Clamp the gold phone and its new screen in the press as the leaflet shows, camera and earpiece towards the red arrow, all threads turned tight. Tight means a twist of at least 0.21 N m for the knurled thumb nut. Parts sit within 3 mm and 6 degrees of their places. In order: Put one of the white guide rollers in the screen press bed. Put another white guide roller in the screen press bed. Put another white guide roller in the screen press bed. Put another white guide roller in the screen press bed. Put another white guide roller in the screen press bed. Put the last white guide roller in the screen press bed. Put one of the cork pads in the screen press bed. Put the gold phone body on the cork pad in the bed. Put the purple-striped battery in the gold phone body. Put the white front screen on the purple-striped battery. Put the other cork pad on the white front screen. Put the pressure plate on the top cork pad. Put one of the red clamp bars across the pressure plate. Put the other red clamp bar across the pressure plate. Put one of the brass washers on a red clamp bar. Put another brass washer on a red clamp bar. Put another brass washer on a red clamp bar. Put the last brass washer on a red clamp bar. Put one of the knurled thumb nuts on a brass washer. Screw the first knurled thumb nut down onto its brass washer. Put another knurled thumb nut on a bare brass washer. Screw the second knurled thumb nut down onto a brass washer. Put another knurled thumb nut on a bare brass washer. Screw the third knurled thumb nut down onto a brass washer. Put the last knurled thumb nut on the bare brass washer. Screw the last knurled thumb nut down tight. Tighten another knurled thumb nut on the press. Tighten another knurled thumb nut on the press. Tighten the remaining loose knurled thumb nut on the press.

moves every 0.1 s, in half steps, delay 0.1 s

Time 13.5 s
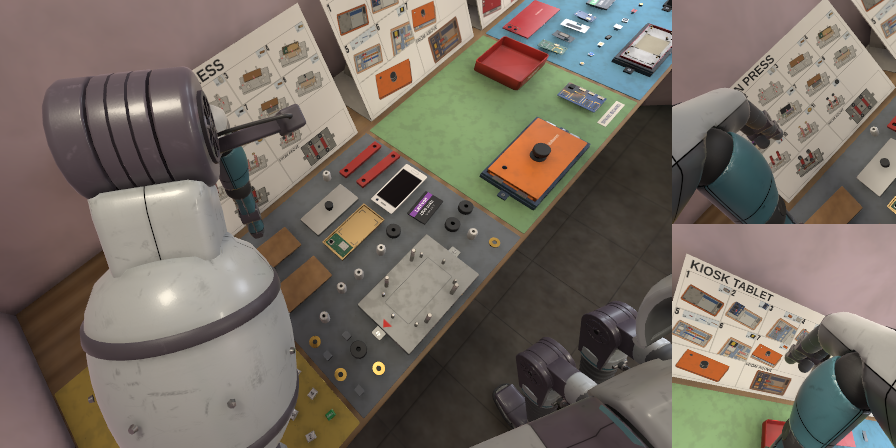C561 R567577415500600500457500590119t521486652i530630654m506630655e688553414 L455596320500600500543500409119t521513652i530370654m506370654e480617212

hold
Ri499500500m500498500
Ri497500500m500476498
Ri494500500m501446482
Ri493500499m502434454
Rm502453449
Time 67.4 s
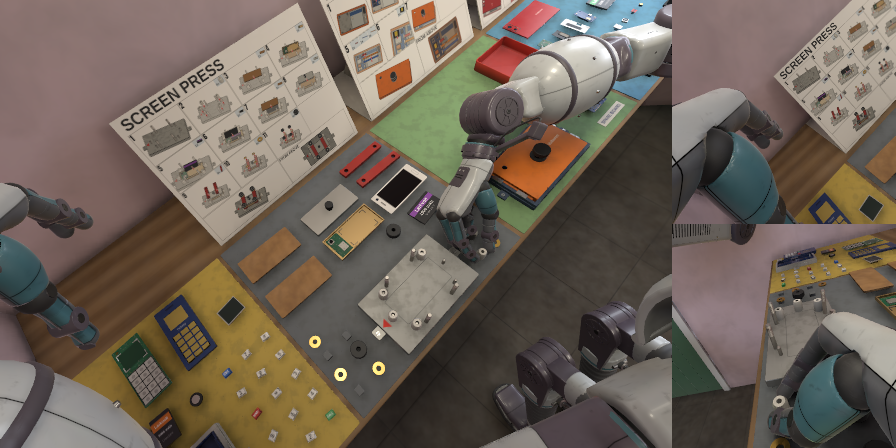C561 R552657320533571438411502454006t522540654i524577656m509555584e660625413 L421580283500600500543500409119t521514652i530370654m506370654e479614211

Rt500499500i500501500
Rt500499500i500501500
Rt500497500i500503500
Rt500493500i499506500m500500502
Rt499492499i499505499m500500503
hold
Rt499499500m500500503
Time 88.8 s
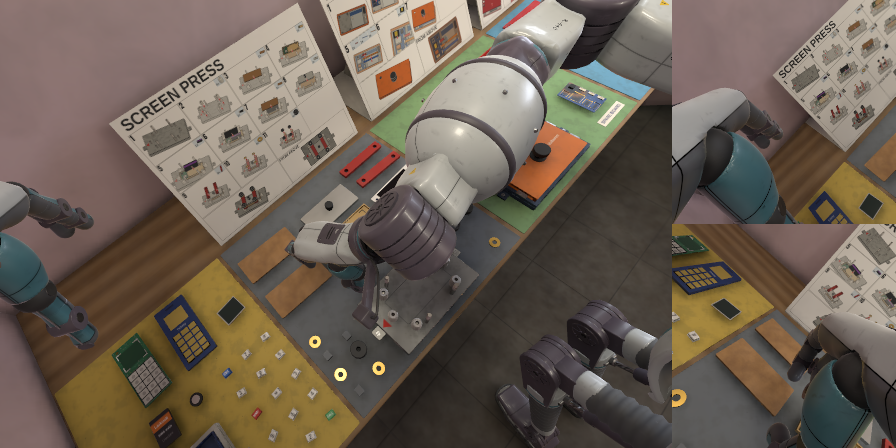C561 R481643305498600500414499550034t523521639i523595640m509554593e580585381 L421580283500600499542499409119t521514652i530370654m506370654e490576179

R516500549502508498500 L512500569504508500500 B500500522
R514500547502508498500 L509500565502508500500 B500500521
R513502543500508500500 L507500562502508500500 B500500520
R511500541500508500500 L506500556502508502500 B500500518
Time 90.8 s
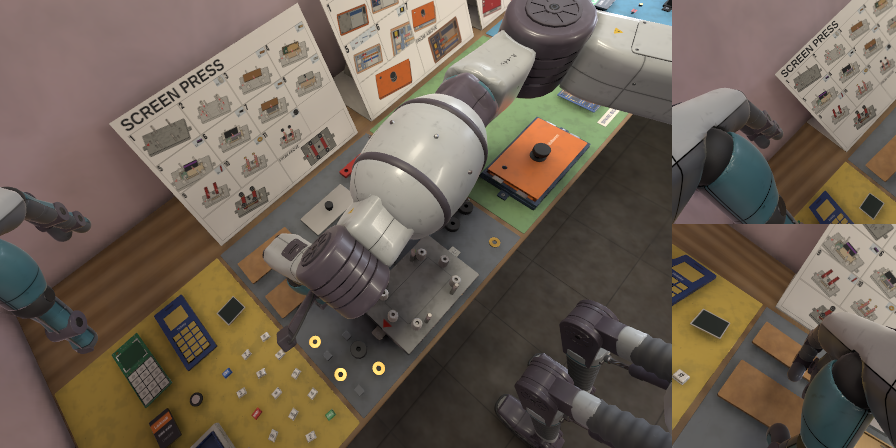C561 R467650303501600499432501573034t523521639i523595640m509554593e565588370 L421580283500600500543500410119t521514652i530370654m506370654e498555173

hold
R500500500
hold
R500502500
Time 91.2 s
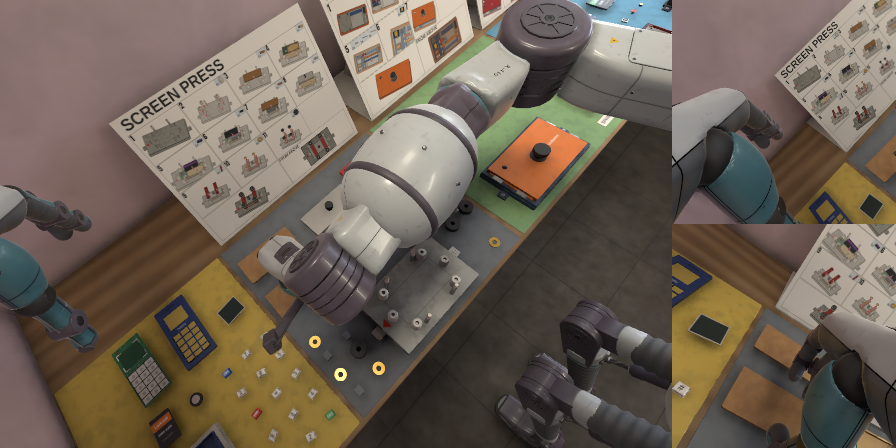C561 R465651303500600500434500575034t523521639i523595640m509554593e563590366 L421580283500600500543500410119t521514652i530370654m506370654e498555173

hold
R500508502500502502500
R500522506
R503534508500502500500e500544502
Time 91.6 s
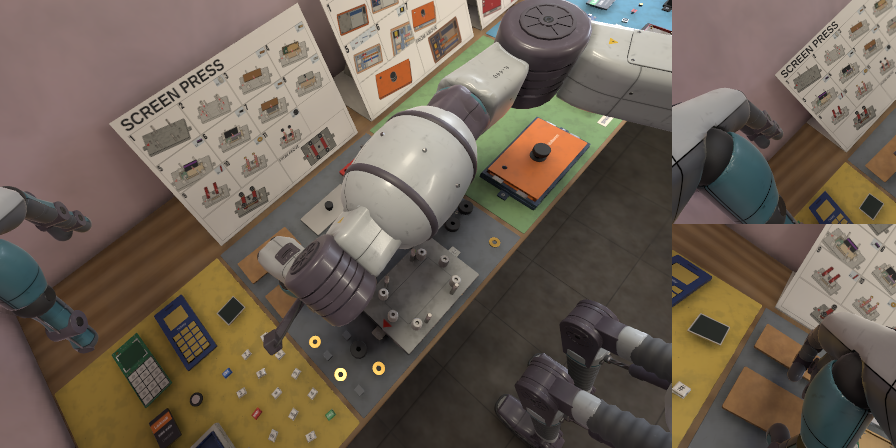C561 R464653303500600500434500576034t523521639i523595640m509554593e563590366 L421580283500600500543500410119t521514652i530370654m506370654e498555173

R500536506e504554506
R500528502
R500512500
hold
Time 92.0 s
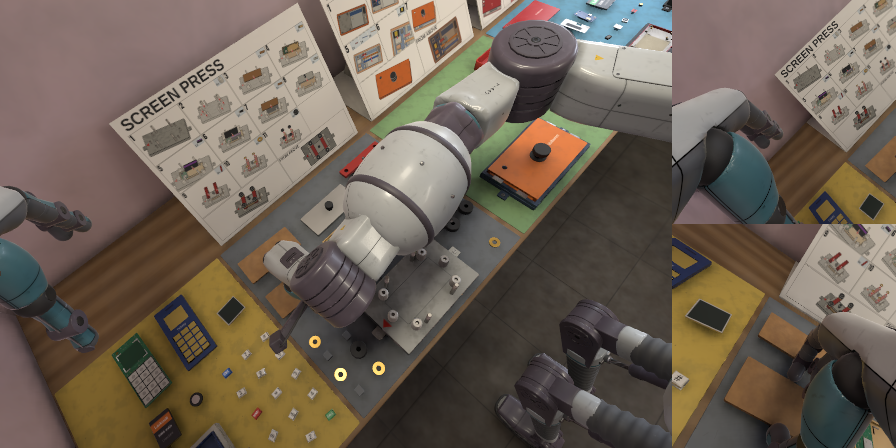C561 R465659305500600500435500576034t523521639i523595640m509554593e563598367 L421580283500600500543500410119t521514652i530370654m506370654e497555173

hold
Rt500503499i500496499m500500499
Rt501504499i501495499m500500497
Rm500499496
Rm500500496
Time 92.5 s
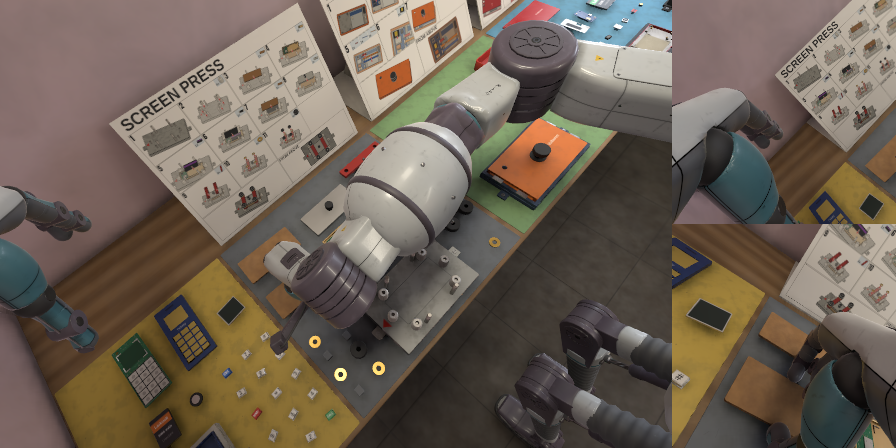C561 R465659304500600500435500576032t523522638i524594639m509554592e563598367 L421580283500600500543500410119t521514652i530370654m506370654e498555173

Rm500500497
Rt500503499m500501498
Ri500498499m500500498
hold
R500500500
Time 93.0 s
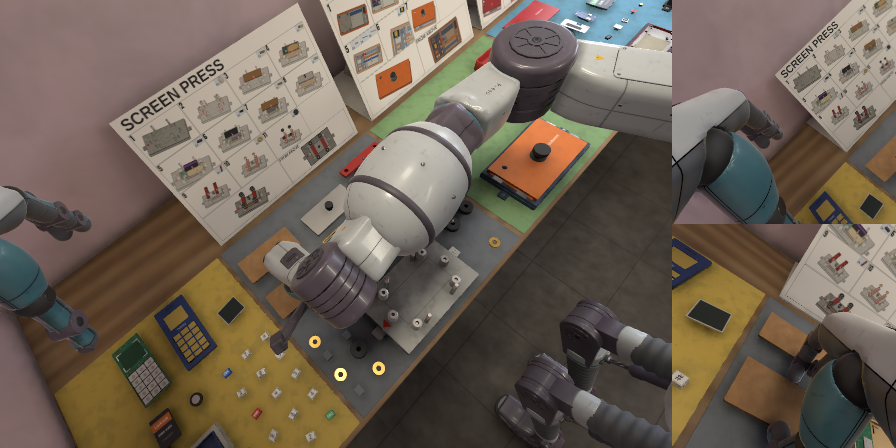C561 R465659304500600500435500576030t524523637i524593639m509554587e563598367 L421580283500600500543500410119t521514652i530370654m506370654e498555173

Ri500498499
hold
Rt500503499
Rt500504499i500497499m500500499
Rt501505499i501496499m500500498
Ri501495498m500501497
Rt501506498
R500488500t500507498i500494498m500501498
